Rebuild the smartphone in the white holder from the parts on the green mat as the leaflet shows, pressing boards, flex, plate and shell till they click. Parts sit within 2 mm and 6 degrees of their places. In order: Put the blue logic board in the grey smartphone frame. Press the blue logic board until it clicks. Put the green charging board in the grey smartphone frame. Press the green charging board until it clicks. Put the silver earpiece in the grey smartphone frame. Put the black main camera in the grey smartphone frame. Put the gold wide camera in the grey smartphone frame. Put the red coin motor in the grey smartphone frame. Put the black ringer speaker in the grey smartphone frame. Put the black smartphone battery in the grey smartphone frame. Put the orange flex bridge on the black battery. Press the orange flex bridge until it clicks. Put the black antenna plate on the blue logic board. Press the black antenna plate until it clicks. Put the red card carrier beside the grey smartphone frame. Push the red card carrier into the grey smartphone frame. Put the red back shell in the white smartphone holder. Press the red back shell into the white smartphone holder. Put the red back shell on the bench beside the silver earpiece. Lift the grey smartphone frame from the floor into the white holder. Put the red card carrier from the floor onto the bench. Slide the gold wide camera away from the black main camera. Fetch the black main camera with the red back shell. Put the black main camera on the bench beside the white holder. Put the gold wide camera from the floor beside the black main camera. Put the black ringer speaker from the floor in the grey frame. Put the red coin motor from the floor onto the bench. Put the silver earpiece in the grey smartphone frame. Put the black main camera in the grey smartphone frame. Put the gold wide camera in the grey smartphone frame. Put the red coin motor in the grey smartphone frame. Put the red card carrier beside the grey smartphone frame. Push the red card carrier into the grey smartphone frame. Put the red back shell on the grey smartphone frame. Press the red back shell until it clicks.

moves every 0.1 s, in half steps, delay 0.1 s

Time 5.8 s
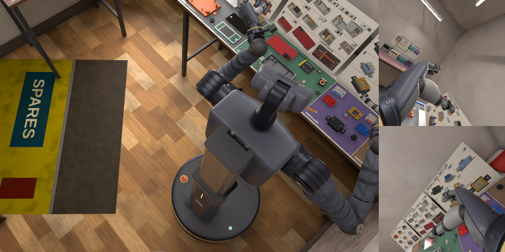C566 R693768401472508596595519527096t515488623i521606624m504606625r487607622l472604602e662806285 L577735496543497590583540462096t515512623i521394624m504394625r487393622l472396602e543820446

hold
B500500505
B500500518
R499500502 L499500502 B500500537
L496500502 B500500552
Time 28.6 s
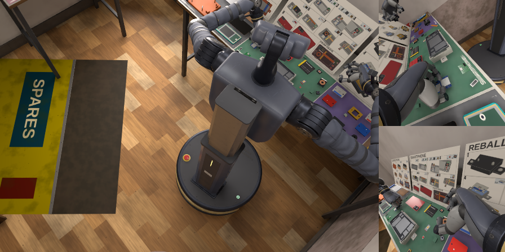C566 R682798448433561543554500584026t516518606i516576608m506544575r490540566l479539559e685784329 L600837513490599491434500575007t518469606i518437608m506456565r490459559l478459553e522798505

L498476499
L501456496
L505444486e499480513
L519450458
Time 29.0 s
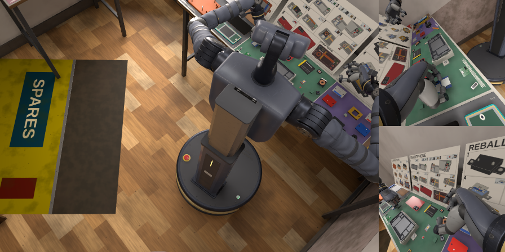C566 R682798448433561543554500584026t516518606i516576608m506544575r490540566l479539559e685784329 L600830512490599491434500575007t518469606i518438608m506456565r490458558l478459553e521796506

L528464429502500501500
L535480411
L538492408502500501500
L537504407502502501500
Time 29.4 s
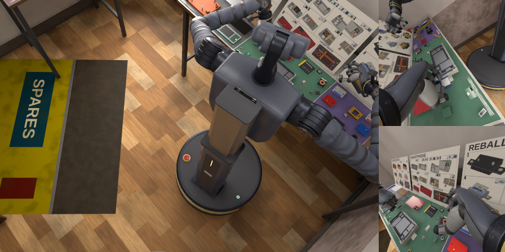C566 R682798448433561543554500584026t516518606i516576608m506544575r490540566l479539559e685784329 L606823497489599492434499575007t518469606i518438608m506456565r490458558l478459553e524796506

L534512413502502501500
L524522436
L515528462
L506520484500500500500
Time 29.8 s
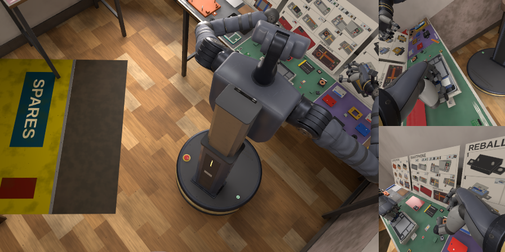C566 R682798448433561543554500584026t516518606i516576608m506544575r490540566l479539559e685784329 L613827481487599493435497576007t518469606i518438608m506456565r490458558l478459553e530801504

L501508496
hold
Lt500499499i500502499m500500501
L500500500r500500501l501500501
L500504500499498502500m500500502r500500502
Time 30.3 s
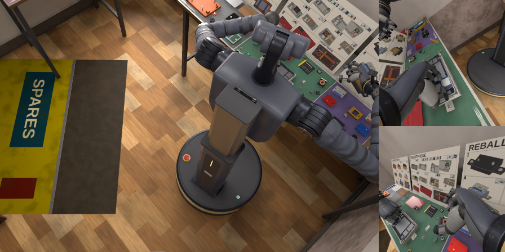C566 R682798448433561543554500584026t516518606i516576608m506544575r490540566l479539559e685784329 L613829480487599494435497576007t518469606i518438608m506456565r490458558l478459553e530802503

L502508501496496502500
L502510501495496503500
L500510500495498503500
hold
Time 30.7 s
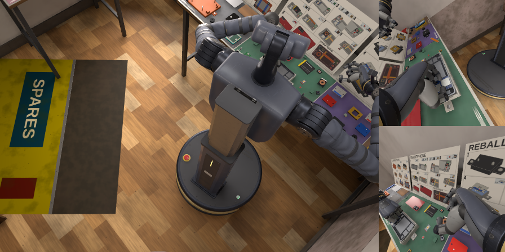C566 R682798448433561543554500584026t516518606i516576608m506544575r490540566l479539559e685784329 L613830480486599491433498574007t518469606i518438608m506456567r490459560l479459554e530803502

hold
hold
Li500501500
Lt501500500i500501500
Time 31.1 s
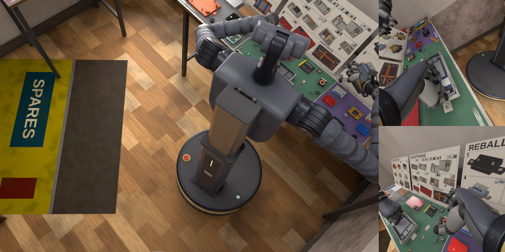C566 R682798448433561543554500584026t516518606i516576608m506544575r490540566l479539559e685784329 L613831480485598489433498574007t518469606i518438608m506456567r490459560l479459554e531803502

Lt500502500i500498500
Lt500504501i500497500
Lt499503500i499496500m500500501r500500501l500500501
Lm500500504r500501503
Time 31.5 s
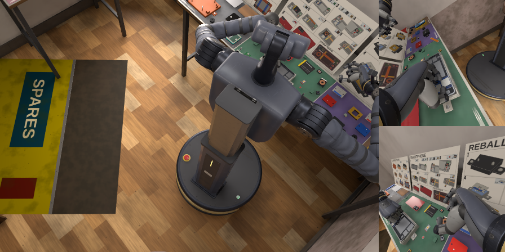C566 R682798448433561543554500584026t516518606i516576608m506544575r490540566l479539559e685784329 L613831480485598490433498574010t518471606i518436608m506456567r490459560l479459554e531803502

Lm500500505r500501504l500500503
Lm500500505r500501503l500500502
Lr500500502
Lr500500502l500500501
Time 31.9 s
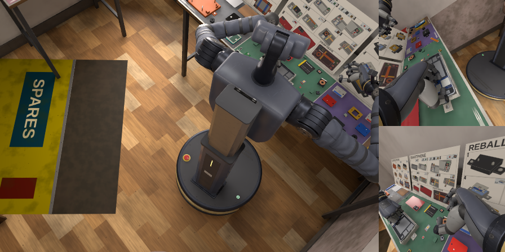C566 R682798448433561543554500584026t516518606i516576608m506544575r490540566l479539559e685784329 L613831480485598490433498574013t517473606i517433608m506456572r490460564l478459557e531803502

Lm500500501r500500502l500500501
hold
Ll500501501
L501496498
L501492498
L505490491l501500501
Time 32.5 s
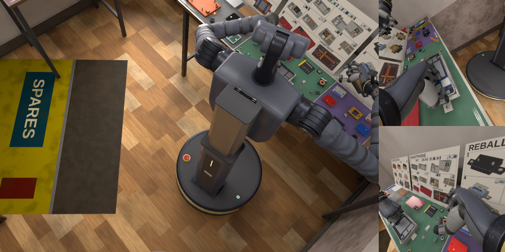C566 R682798448433561543554500584026t516518606i516576608m506544575r490540566l479539559e685784329 L613831480485598490433498574013t517473606i517433608m506456574r490460566l478460558e531803502

L512494481497498497500
L513500479l501500501
L506504490
L501508498l500501500
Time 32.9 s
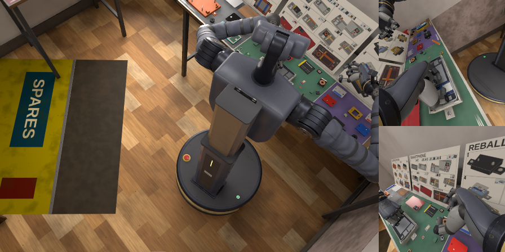C566 R682798448433561543554500584026t516518606i516576608m506544575r490540566l479539559e685784329 L615829476487598488433500574013t517473606i517433608m506456574r490460566l479460559e532804501

L500514500
L500516500
L498520499
L498520499
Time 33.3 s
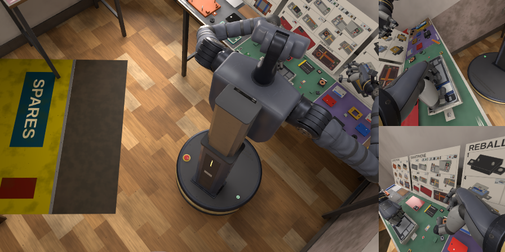C566 R682798448433561543554500584026t516518606i516576608m506544575r490540566l479539559e685784329 L616831476487598489432500574012t518472605i517433608m506456574r490460566l478461559e532804501

Lt500502503
L500518497
hold
Lt499503504
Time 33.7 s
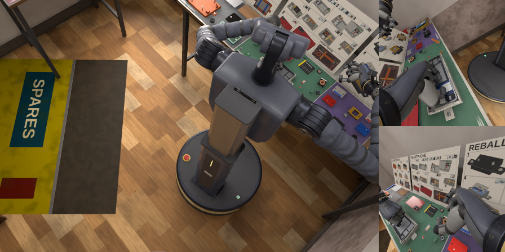C566 R682798448433561543554500584026t516518606i516576608m506544575r490540566l479539559e685784329 L615831477487599489432499574012t518472604i517433608m506456574r490460566l478461559e532804501

L497506500t500497503i501505500
L490486505
L473474522
L449470543500502497500t500500499i500502499
L433480558t500497498i500504498m500500498r500500498l501499499
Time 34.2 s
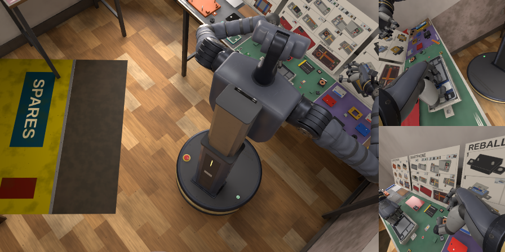C566 R683799448433561543554500584026t516518606i516576608m506544575r490540566l479539559e685784329 L613829478486598489433499574007t518469607i518438608m506456574r490460566l478461559e530803502

L429492563501502498500t500501499i500501499m499500500r501500500l501500500
L430504561501502498500t500498499i501503499m500500499r500500499l500500499
L434516559t500500501i500498501m500500501r500500501l500500501
L446528549501500498500m500500501
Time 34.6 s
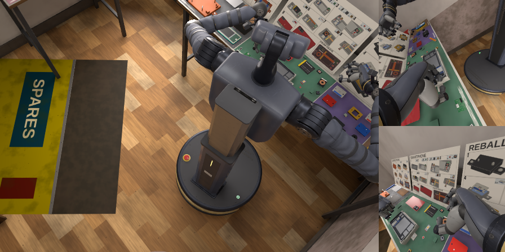C566 R682798448433561543554500584026t516518606i516576608m506544575r490540566l479539559e685784329 L599826491488599490434500575005t518468605i518440607m506456573r491460565l479461559e516798504

L465538531
L482532514
L496516505502502501500
L500504500
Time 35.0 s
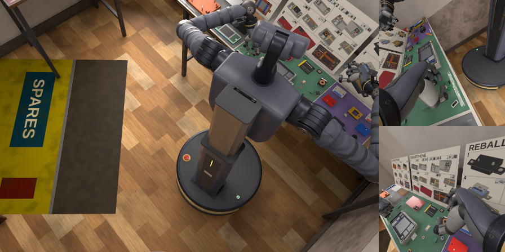C566 R682798448433561543554500584026t516518606i516576608m506544575r490540566l479539559e685784329 L590833499489599490434500575005t518467606i518438608m506456574r490460566l479461560e508797502

hold
hold
L500510500
L500522500500500497500
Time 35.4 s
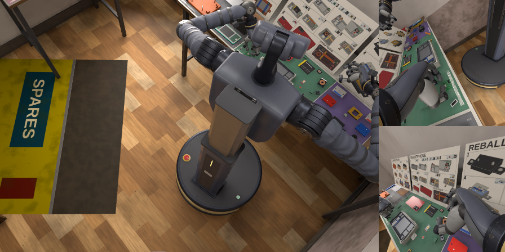C566 R682798448433561543554500584026t516518606i516576608m506544575r490540566l479539559e685784329 L590833499489599491434500575005t518467606i518438608m506456574r490460566l479461560e508797502

L500524500
L500520500
hold
L500504500
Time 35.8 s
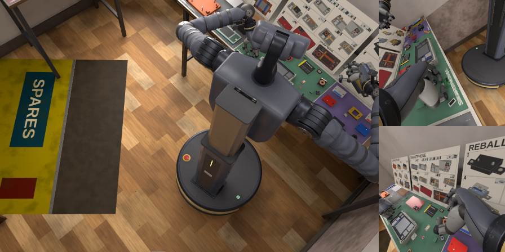C566 R682798448433561543554500584026t516518606i516576608m506544575r490540566l479539559e685784329 L590838499490599491434500575005t518467606i518438608m506456574r490460566l479461560e507799501

hold
hold
Lt500495500i500505500
hold
Li500505500
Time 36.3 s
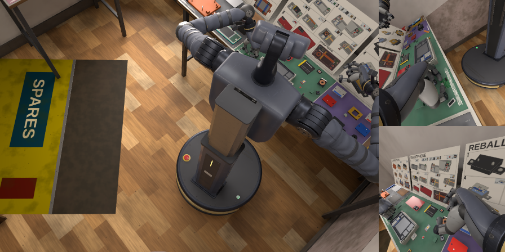C566 R682798448433561543554500584026t516518606i516576608m506544575r490540566l479539559e685784329 L590838499490599491434500575004t518467606i518439608m506456574r490460566l479461560e507799501

Lt500503500i501505500
Li501505500
Lt500502500i500501500
Lt500499499i500500499m500500498r500500498l500500498
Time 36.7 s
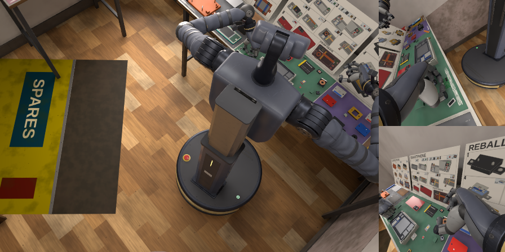C566 R682798448433561543554500584026t516518606i516576608m506544575r490540566l479539559e685784329 L590838499490599491434500575000t518466606i519445608m506457574r490460566l479461560e507799501

Lt500497499i500501499m500500497r500500497
L500500500m500500497r500500497l500500497
Lm500500497r500500497
Lm500500497r500499498l500499498
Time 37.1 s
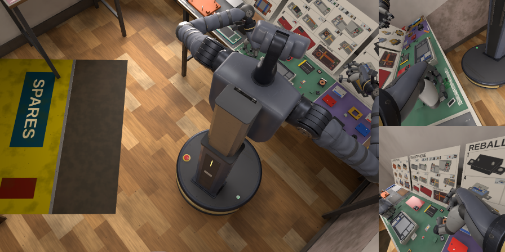C566 R682798448433561543554500584026t516518606i516576608m506544575r490540566l479539559e685784329 L590838499490599491434500575000t518465606i519445607m506456571r490460563l479461557e507799501

Lr500499498
hold
hold
L501484498500508500500
L504468495500516500500
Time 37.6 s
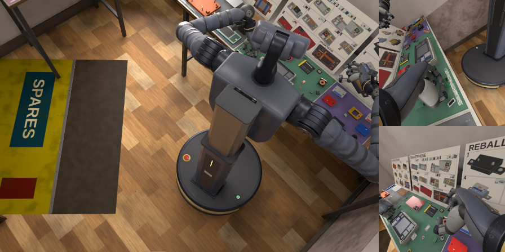C566 R682798448433561543554500584026t516518606i516576608m506544575r490540566l479539559e685784329 L590838499490599491434500575000t518465606i519445608m506456569r490459561l478460555e507799501

L519452485502532501500
L536446471502548501500
L555456458502558501500e605492523
L568474448502562501500e614476525
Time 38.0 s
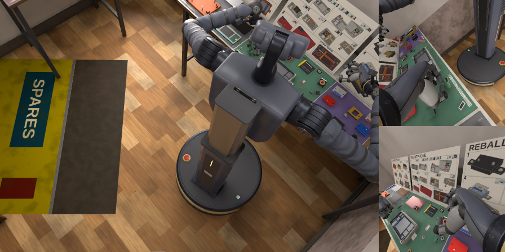C566 R682798448433561543554500584026t516518606i516576608m506544575r490540566l479539559e685784329 L594829496488599494453500588000t518465606i519445608m506456569r490459561l478460555e517797505

L573488442502562501500e615460524
L573496442500562500500e617450518
L573498439500562500500e621444508
L573500439501562498500e622442495
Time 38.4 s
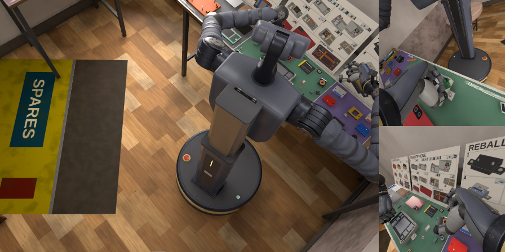C566 R682798448433561543554500584026t516518606i516576608m506544575r490540566l479539559e685784329 L609826484486599501498499600000t518465606i519445608m506456568r490459561l478460555e542790509

L573500442501562498500e623446478
L573500442501562498500e624442465
L571502440501562498500e620436454
L567506445501558498500e611450441
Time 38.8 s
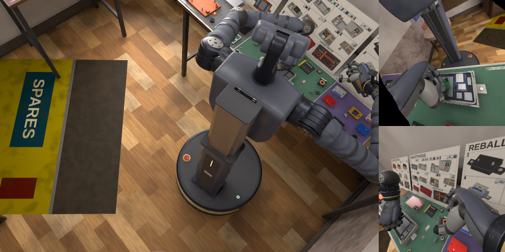C566 R682798448433561543554500584026t516518606i516576608m506544575r490540566l479539559e685784329 L625826471489599508543498590000t518465606i519445608m506456569r490459561l478460555e569778505

L552514456501548498500e584476441
L535522469501536498500
L518516486500520497500
hold
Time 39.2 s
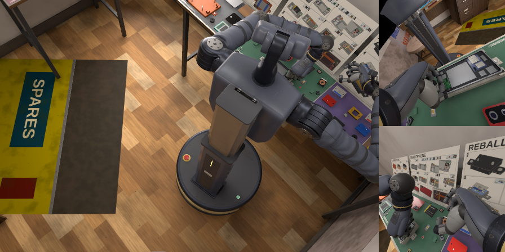C566 R682799448433561543554500584026t516518606i516576608m506544575r490540566l479539559e685784329 L637829462493599512573497569000t518465606i519445608m506456568r490459561l478460555e588771493

hold
L498500499500500500500
hold
L500504497500504500500
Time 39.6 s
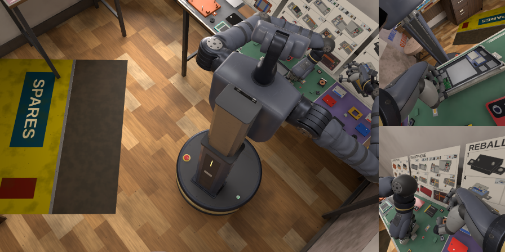C566 R682798448433561543554500584026t516518606i516576608m506544575r490540566l479539559e685784329 L637830461494599512575497567000t518465606i519445608m506456568r490459561l478460555e589771492

L500508497502508501500
hold
L500502500
hold
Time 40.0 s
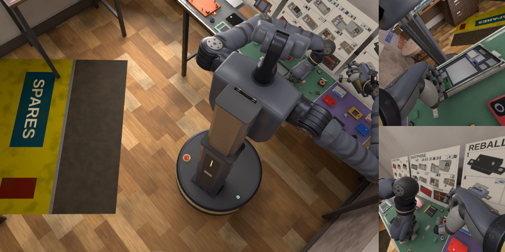C566 R682798448433561543554500584026t516518606i516576608m506544575r490540566l479539559e685784329 L637831461493599513577497564000t518465606i519445608m506456568r490459561l478460555e590772491

hold
L500498500498492499500
L500496500498484499500
L500496500498482499500
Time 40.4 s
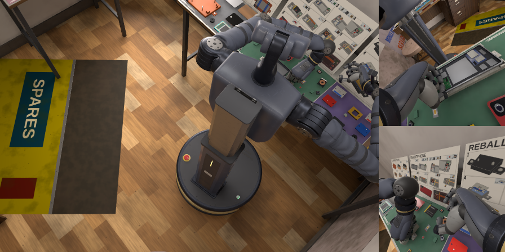C566 R682798448433561543554500584026t516518606i516576608m506544575r490540566l479539559e685784329 L637831461493599513576497565000t518465606i519445608m506456568r490459561l478460555e589772491

L498498499500486500500
L498498499500492500500
hold
L500500500
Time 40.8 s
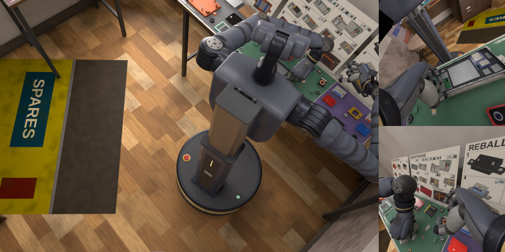C566 R682798448433561543554500584026t516518606i516576608m506544575r490540566l479539559e685784329 L637830461493599512569497573000t518465606i519445608m506456568r490459561l478460555e587773493

hold
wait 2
L500502500500508500500
L500504503500514500500
hold
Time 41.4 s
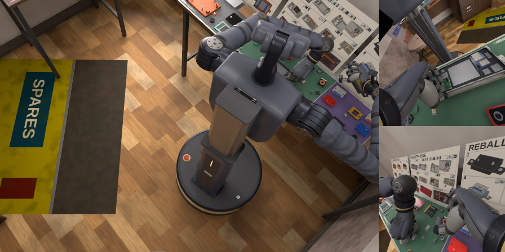C566 R682798448433561543554500584026t516518606i516576608m506544575r490540566l479539559e685784329 L637830461493599512570497571000t518465606i519445608m506456568r490459561l478460555e588773493

hold
hold
Lt500499500i500501499
Lt501500500i500501500
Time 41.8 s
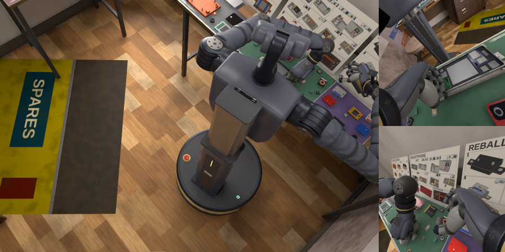C566 R682798448433561543554500584026t516518606i516576608m506544575r490540566l479539559e685784329 L637831461493599512573497569000t518465606i519445608m506456568r490459561l478460555e588773492

Lt500502500i500498500
Lt500503501i500497500
Lt499503500i499494500m500500501r500500501l500500501
Lt499500500m500500502r500500502l500500502
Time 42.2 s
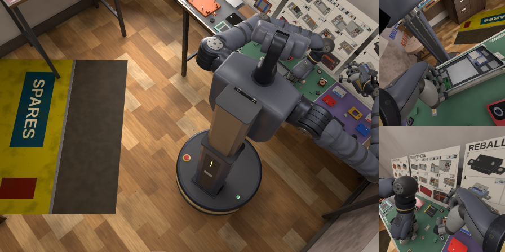C566 R682798448433561543554500584026t516518606i516576608m506544575r490540566l479539559e685784329 L637831461493599512573497569002t518467606i519444608m506456568r490459561l478460555e588773492

Lt500499500m500501503
Lt500499500m500501503r500500502
Lm500500502r500500502l500500501
Lm500500502
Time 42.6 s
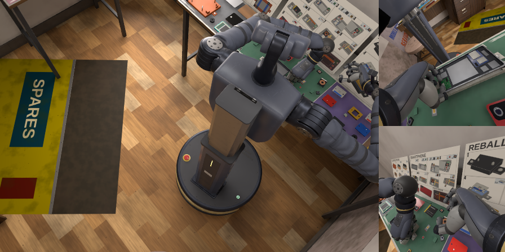C566 R682798448433561543554500584026t516518606i516576608m506544575r490540566l479539559e685784329 L637831461493599512573497569004t518467606i518439608m506457572r490459564l478460557e588773492

Lm500499502r500500502
Ll501501501
Lr500501501
L500496500
L502490501l500500501
L506488508504502495500
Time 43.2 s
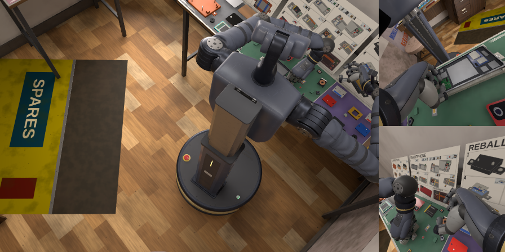C566 R682798448433561543554500584026t516518606i516576608m506544575r490540566l479539559e685784329 L638830461493599512573497569004t518467606i518439608m506457574r490460566l479461559e588773492

L515494516509502492500
L515500516509502492500
L509504508505502494500
L503510503
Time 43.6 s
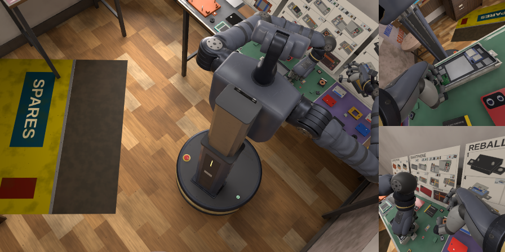C566 R682798448433561543554500584026t516518606i516576608m506544575r490540566l479539559e685784329 L640829464498598517573490567004t518467606i518439608m506457574r490460566l479461560e589771492

L499516502
L500518500
L500522500e503504497
L500524503i499498503
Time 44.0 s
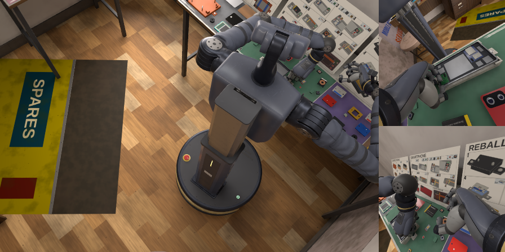C566 R682798448433561543554500584026t516518606i516576608m506544575r490540566l479539559e685784329 L640831464499598517574489567004t518468607i519441605m506457574r490460566l479461560e589771492

Li499497504
Li499496505
Lt500499500
Li498496506
L500524503i498495506
